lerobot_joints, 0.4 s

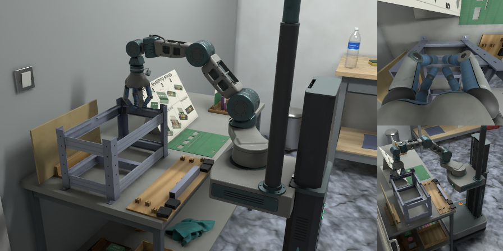R joints 60 -62 37 61 -5 82 -127, 618 -115 218, 0 1 -100, -70 71 1, 21, tips 0 -20 157, 20 0 156, 0 20 156, -20 0 157. Torso joints 583. Base. Camera -263 1274 791, 38 -84 -38, -91 -42 1
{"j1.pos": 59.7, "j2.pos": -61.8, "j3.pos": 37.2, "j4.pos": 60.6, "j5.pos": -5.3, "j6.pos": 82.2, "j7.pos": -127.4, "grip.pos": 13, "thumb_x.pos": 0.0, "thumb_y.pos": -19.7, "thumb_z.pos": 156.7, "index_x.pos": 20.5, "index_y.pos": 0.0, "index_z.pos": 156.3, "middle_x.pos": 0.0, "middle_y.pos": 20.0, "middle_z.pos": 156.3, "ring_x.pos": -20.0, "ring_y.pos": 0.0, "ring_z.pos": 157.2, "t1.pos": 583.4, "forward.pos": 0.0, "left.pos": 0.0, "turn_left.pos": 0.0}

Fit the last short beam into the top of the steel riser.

{"j1.pos": 59.7, "j2.pos": -61.8, "j3.pos": 37.3, "j4.pos": 60.7, "j5.pos": -5.3, "j6.pos": 82.1, "j7.pos": -127.4, "grip.pos": 16, "thumb_x.pos": 0.0, "thumb_y.pos": -23.1, "thumb_z.pos": 156.8, "index_x.pos": 23.8, "index_y.pos": 0.0, "index_z.pos": 156.5, "middle_x.pos": 0.0, "middle_y.pos": 23.5, "middle_z.pos": 156.7, "ring_x.pos": -23.5, "ring_y.pos": 0.0, "ring_z.pos": 157.6, "t1.pos": 583.3, "forward.pos": 0.0, "left.pos": 0.0, "turn_left.pos": 0.0}
